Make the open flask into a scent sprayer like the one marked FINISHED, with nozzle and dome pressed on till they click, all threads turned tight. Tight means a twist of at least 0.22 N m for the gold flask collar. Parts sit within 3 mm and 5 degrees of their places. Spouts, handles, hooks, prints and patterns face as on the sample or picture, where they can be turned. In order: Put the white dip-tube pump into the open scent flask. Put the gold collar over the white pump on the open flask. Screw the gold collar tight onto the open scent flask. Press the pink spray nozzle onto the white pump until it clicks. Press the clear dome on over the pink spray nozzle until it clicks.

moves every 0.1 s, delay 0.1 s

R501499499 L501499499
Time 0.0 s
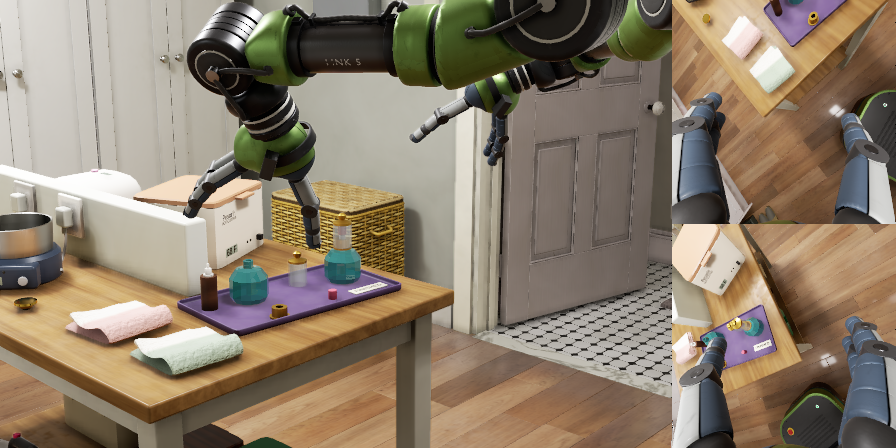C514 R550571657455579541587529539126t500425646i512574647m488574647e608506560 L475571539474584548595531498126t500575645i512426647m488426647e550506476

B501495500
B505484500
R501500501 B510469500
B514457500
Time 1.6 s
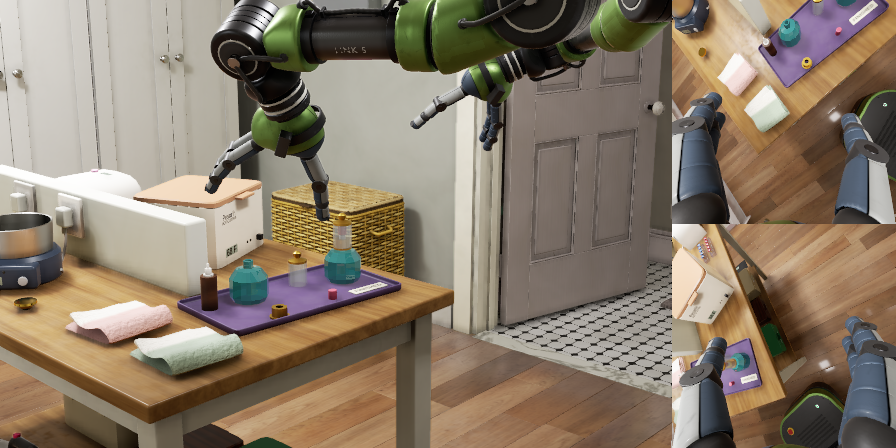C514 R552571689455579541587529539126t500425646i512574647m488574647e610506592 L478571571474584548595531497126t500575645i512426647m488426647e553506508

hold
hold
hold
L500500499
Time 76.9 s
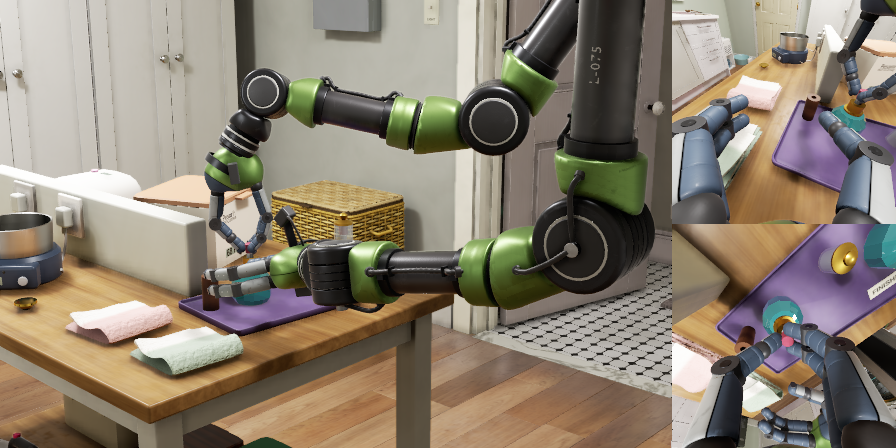C514 R464604629512599496599488510001t500491645i512508646m488509647e559553615 L464605594418524551553500585077t500548645i512454647m488453646e567568501

R503499501497500508500
R503500501497500507500
R502500501498500506500
hold
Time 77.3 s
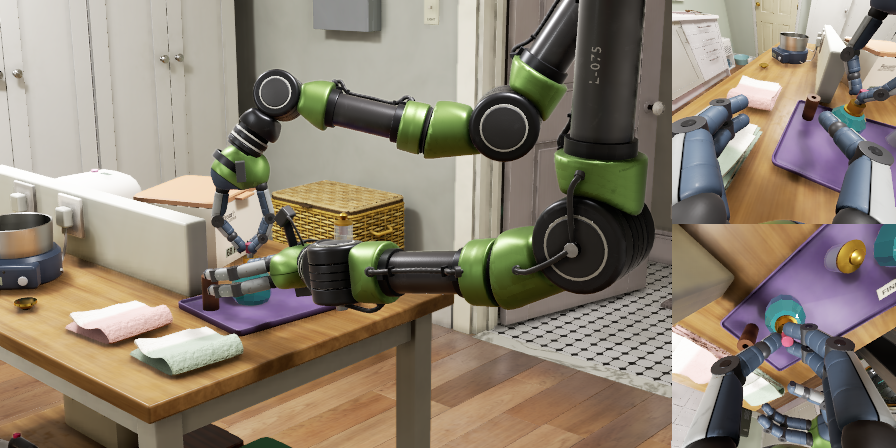C514 R465604629504600493599496510001t500490645i512508646m488509647e563556615 L464605594418524552553500585077t500548645i512454647m488453646e567568501

R501500500499500502500
hold
hold
hold
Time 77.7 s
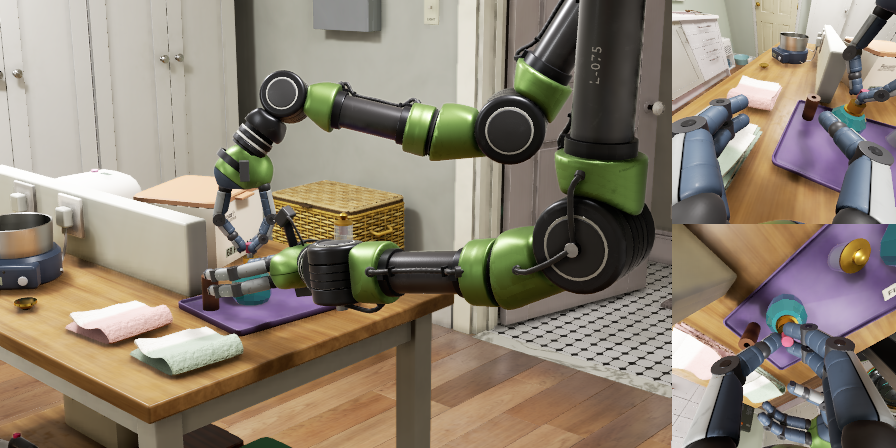C514 R465604629501600491599500511001t500490645i512508646m488508647e565557615 L464605594418524552553500585077t500548645i512454647m488453646e567568501

Rt500505497i500496498m500495497
Rt500499499i500502499m500501499
Rt500492500i500509500m500508500
Rt500490501i500511501m500510500
Ri500511501m500510500
R501499499i500509501m500508500
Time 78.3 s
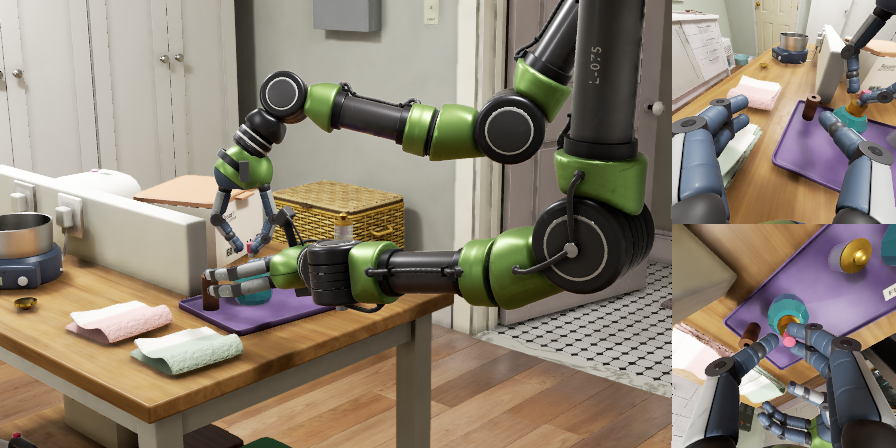C514 R465604629501600491599500511013t500484645i512513646m488514646e565557615 L464605594418524551553500585077t500548645i512454647m488453646e567568501

Ri500507501m500506500
hold
hold
Rm500500501
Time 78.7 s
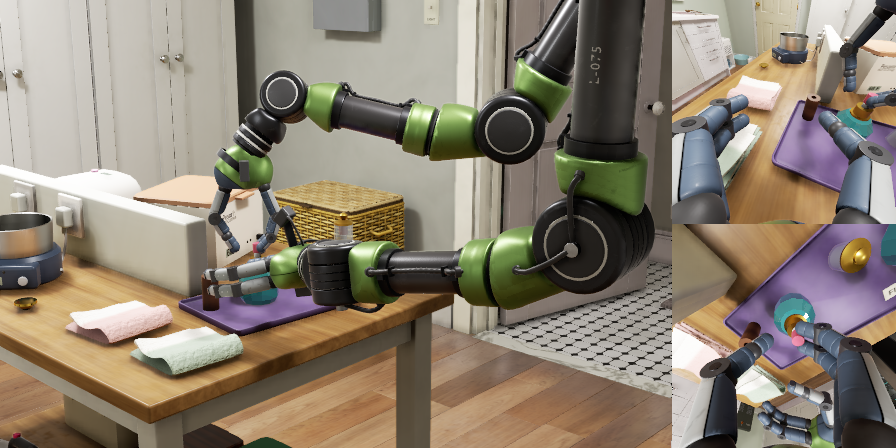C514 R465604629501600491599500511025t500480646i512521646m488522646e565557615 L464605594418524552553500585077t500548645i512454647m488453646e567568501

Ri500501501
Rm500499501
Rm500498500
Ri500500501
Rm500498499 L502500501
Rm500497499 L507503508
Ri500499500 L515506516
Rm500497500 L525511525
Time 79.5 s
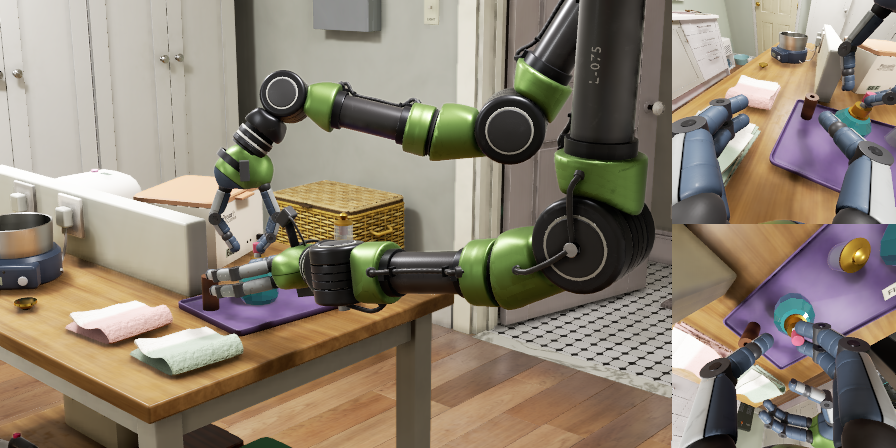C514 R465604629501600491599500511024t500480646i512520647m488521647e565557615 L465606596418524551553500585077t500548645i512454647m488453646e567568501

L534514532
Rm500497500 L540516536
Rm500497499 L541517539
L535517540
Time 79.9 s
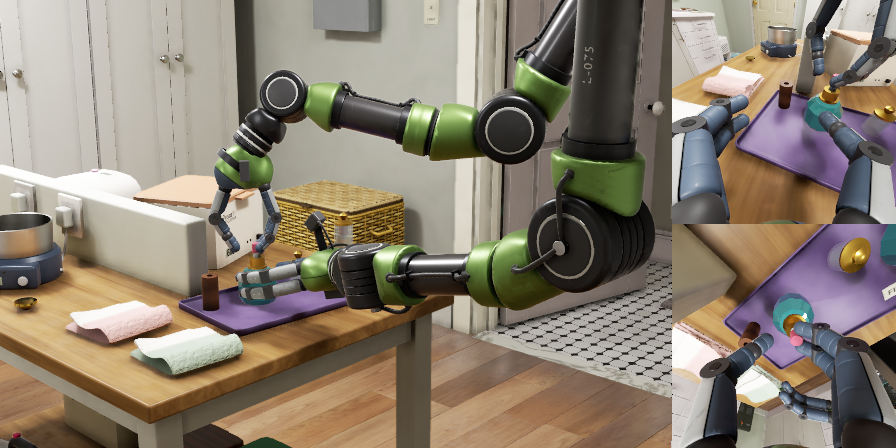C514 R465604629501600491599500511022t500480646i512519647m488519647e565557615 L475610606417524551553501585077t500548645i512454647m488453646e566568502

L526518539500501499500
Ri500501500 L510516534
L494513528
L483509522
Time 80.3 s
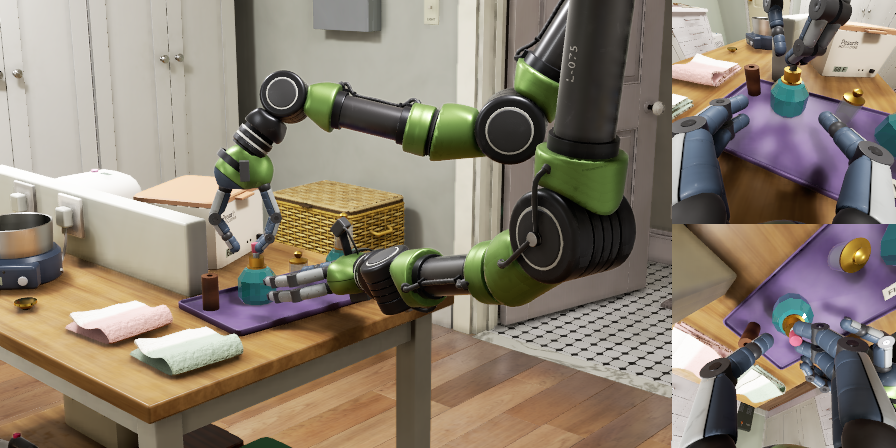C514 R465604629501600491599500511022t500480646i512518646m488519647e565557615 L483616619418524552553500585077t500548645i512454647m488453646e562567507

L479508517
Rm500499499 L478506515
Ri500502500 L478506514500500500500
L480505513
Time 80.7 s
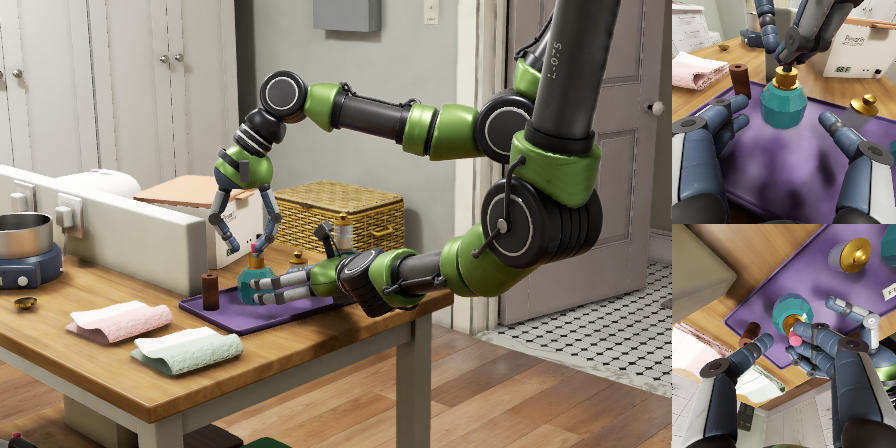C514 R465604629501600491599500511022t500480646i512518646m488519646e565557615 L476619625418524552554500584077t500548645i512454647m488453646e556566516

Rm500499500 L483505510
Ri500502501 L489503507
hold
Rm500499500
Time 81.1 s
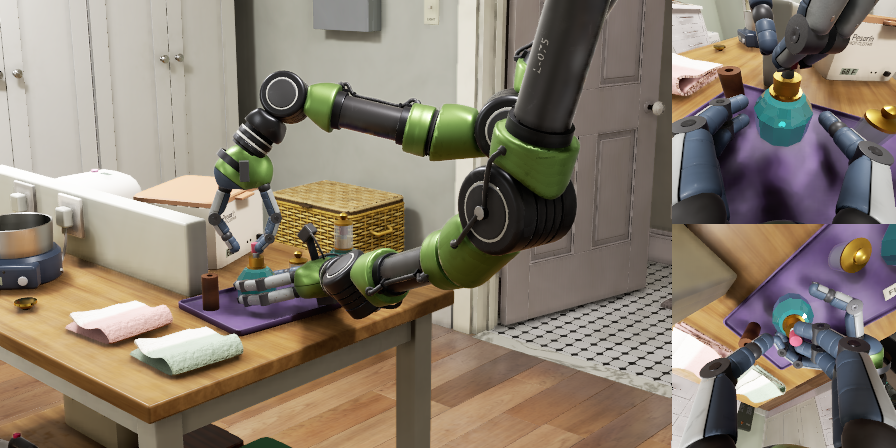C514 R465604629501600491599500511022t500480646i512519646m488519646e565557615 L470621628418524552553500585077t500548645i512454647m488453646e551564523

Lt500495500i500504500m500504500
Li500505500m500505500
Ri500502501 Lt500495500m500505500
Lt500495500i500505500m500505500
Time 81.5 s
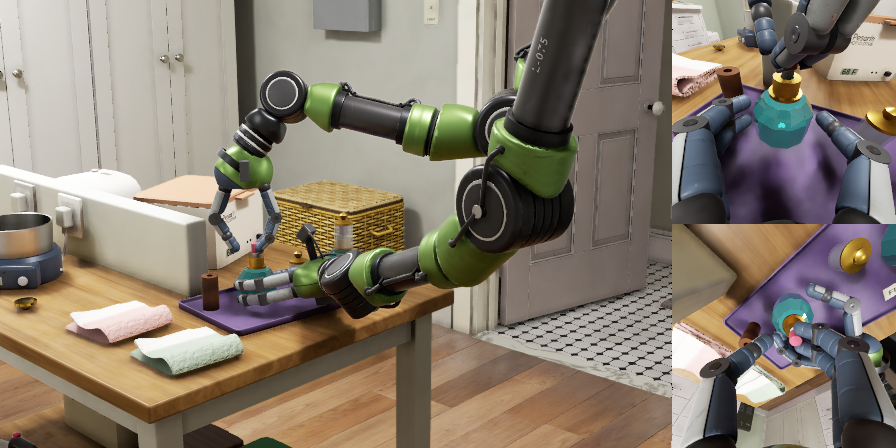C514 R465604629501600491599500511022t500480646i512519646m488519647e565557615 L470621628418524552553500584070t500544645i512457647m488457646e550564524

Lt500495500i500505500m500505500
Lt500495500i500505500m500505500
Lt500495500i500505500m500505500
Lt500495500i500505500m500501500
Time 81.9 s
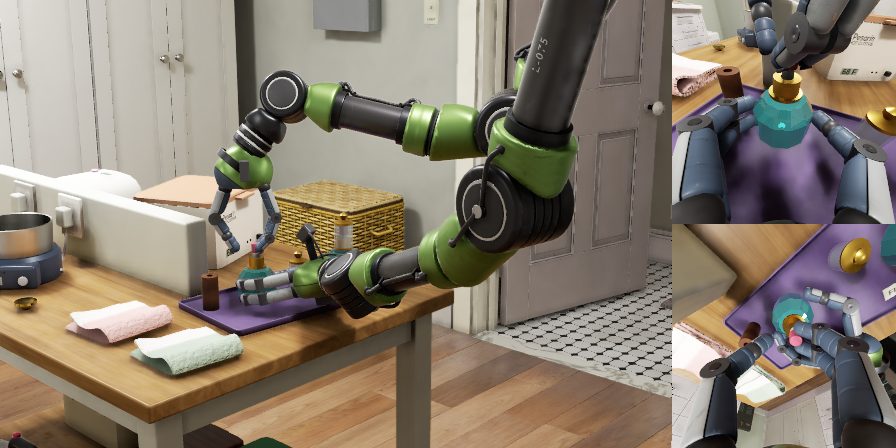C514 R465604629501600491599500511022t500480646i512519647m488519647e565557615 L470621628418524552553500585060t500538645i512462647m488462647e550564524

Lt500499500i500499500m500499500
Lt500494499i500505499m500505499
Lt500487497i500511498m500511498
Lt500482496i500515497m500516498
Ri500502501m500499500
Li500515498m500515498
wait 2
Rt500492500i500511500m500508499
Rt500490500i500515500m500512499
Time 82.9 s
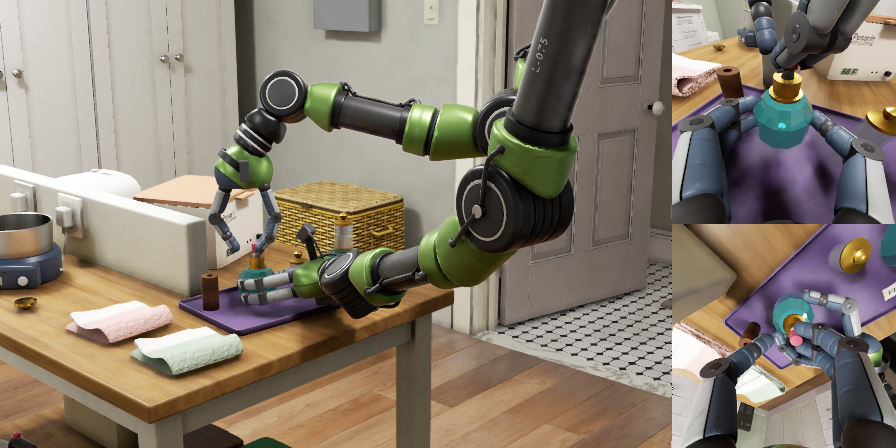C514 R465604629501600491599500511023t500480646i512520647m488519647e565557615 L470621628418524552553500585055t500535645i512464647m488463646e550564524

Ri500515500m500513500
Ri500504500m500506500
Ri500498500m500501501
Ri500496500m500498500
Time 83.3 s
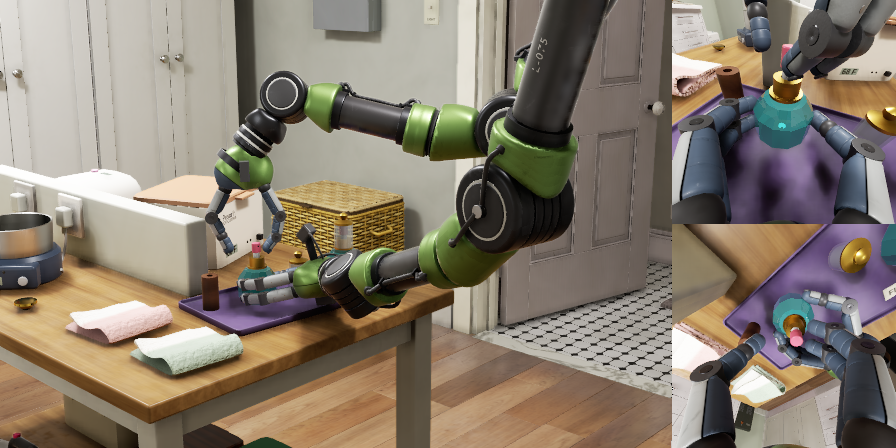C514 R465604629501600491599500511045t500470646i512533647m488531646e565557615 L470621628418524552553500585055t500535645i512464647m488463646e550564524

hold
hold
R501488500500499500500
R503477502501497500500
R511471510502495500500
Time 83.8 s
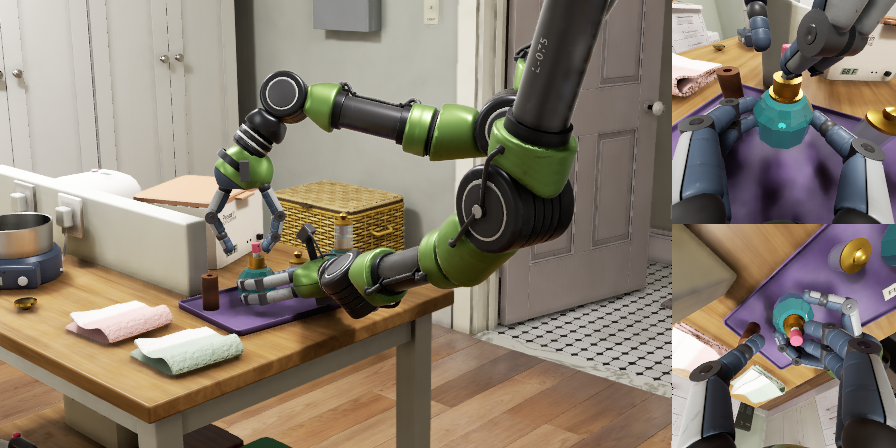C514 R465603629501600491599500511043t500470646i512530647m488529646e565557615 L470621628418524552553500584055t500535645i512464647m488463646e550564524

R522475521503493499500
R533489533505491499500
R540503540506490498500
R539516539506490498500
